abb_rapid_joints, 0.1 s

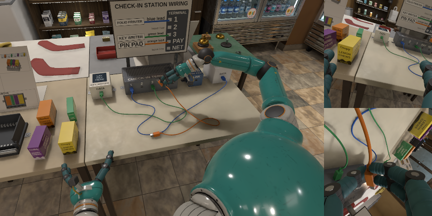R joints 86 82 -42 110 -79 47 136, 590 -145 143, 47 67 -58, -23 72 65, 6, tips 0 -25 150, 12 -5 138, -12 0 140. L joints -8 53 46 141 -90 32 -92, 433 330 139, 87 -48 -11, -45 -87 21, 126, tips 0 75 145, 12 -74 147, -12 -74 147. Torso joints 372. Base. Camera 7 422 721, 53 -52 -67, -68 -73 3
T_ROB_R: MoveAbsJ [86.2,82.0,-41.7,109.9,-78.8,47.2,135.8], vmax, fine, tool0;
T_ROB_R: g_MoveTo 6.0;
T_ROB_R: Set_thumb [0.0,-25.4,149.6];
T_ROB_R: Set_index [11.5,-4.6,137.7];
T_ROB_R: Set_middle [-11.5,0.0,140.1];
T_ROB_L: MoveAbsJ [-8.0,52.9,46.0,140.6,-89.6,32.0,-92.2], vmax, fine, tool0;
T_ROB_L: g_MoveTo 126.1;
T_ROB_L: Set_thumb [0.0,75.1,145.4];
T_ROB_L: Set_index [11.5,-74.1,146.5];
T_ROB_L: Set_middle [-11.5,-74.1,146.5];
Set_torso [371.8];
Set_base [0.0,0.0,0.0];

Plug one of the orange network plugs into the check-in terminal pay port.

T_ROB_R: MoveAbsJ [80.5,84.0,-40.3,110.2,-76.9,39.4,139.1], vmax, fine, tool0;
T_ROB_R: g_MoveTo 0.0;
T_ROB_R: Set_thumb [0.0,-9.9,145.2];
T_ROB_R: Set_index [11.5,-13.0,132.6];
T_ROB_R: Set_middle [-11.5,-12.2,132.9];
T_ROB_L: MoveAbsJ [-8.0,52.9,46.0,140.6,-89.7,31.9,-92.2], vmax, fine, tool0;
